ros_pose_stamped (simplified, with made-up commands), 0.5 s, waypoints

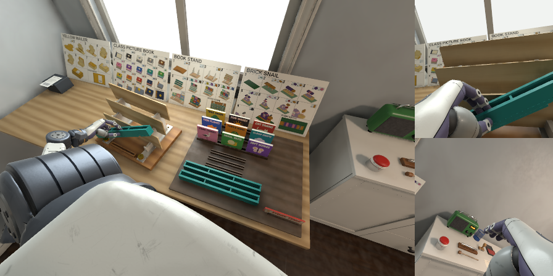R 501 -405 377, 53 0 -85, 85 0 53, 96, tips 15 -12 123, 21 106 124, 4 106 125, -13 107 122, -28 104 102. L 268 696 127, 52 -30 -79, -79 -53 -32, 7, tips 15 -40 123, 24 -62 125, 6 -62 124, -10 -40 59, -21 -40 54. Base. Head 37 52. Camera 110 44 752, 49 36 -79, 60 -80 0
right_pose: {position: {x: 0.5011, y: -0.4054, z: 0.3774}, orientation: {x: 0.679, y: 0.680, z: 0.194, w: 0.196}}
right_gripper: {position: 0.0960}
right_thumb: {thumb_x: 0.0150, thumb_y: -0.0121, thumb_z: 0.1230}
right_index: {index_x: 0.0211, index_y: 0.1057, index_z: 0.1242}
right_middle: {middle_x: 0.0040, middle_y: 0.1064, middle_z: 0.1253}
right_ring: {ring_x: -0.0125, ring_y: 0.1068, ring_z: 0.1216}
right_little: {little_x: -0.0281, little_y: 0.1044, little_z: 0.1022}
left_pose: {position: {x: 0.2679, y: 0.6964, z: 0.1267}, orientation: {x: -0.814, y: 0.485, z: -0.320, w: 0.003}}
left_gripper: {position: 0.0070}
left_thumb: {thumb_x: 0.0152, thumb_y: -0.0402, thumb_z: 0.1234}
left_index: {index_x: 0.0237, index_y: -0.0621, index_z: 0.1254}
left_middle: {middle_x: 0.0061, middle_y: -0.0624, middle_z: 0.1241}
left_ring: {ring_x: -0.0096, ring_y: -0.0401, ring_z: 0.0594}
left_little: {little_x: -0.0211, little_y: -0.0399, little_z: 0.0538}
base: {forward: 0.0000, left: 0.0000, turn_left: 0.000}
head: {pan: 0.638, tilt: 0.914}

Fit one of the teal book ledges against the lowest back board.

right_pose: {position: {x: 0.5014, y: -0.4049, z: 0.3772}, orientation: {x: 0.679, y: 0.681, z: 0.193, w: 0.196}}
right_thumb: {thumb_x: 0.0149, thumb_y: -0.0120, thumb_z: 0.1231}
right_index: {index_x: 0.0211, index_y: 0.1056, index_z: 0.1242}
right_middle: {middle_x: 0.0039, middle_y: 0.1063, middle_z: 0.1253}
right_ring: {ring_x: -0.0126, ring_y: 0.1067, ring_z: 0.1216}
left_pose: {position: {x: 0.2684, y: 0.6966, z: 0.1410}, orientation: {x: -0.814, y: 0.484, z: -0.320, w: 0.002}}
left_gripper: {position: 0.0000}
left_thumb: {thumb_x: 0.0175, thumb_y: -0.0580, thumb_z: 0.1159}
left_index: {index_x: 0.0218, index_y: -0.0516, index_z: 0.1215}
left_middle: {middle_x: 0.0056, middle_y: -0.0538, middle_z: 0.1206}
left_ring: {ring_x: -0.0106, ring_y: -0.0418, ring_z: 0.0565}
left_little: {little_x: -0.0211, little_y: -0.0408, little_z: 0.0521}
base: {forward: 0.0001, left: -0.0001, turn_left: -0.001}
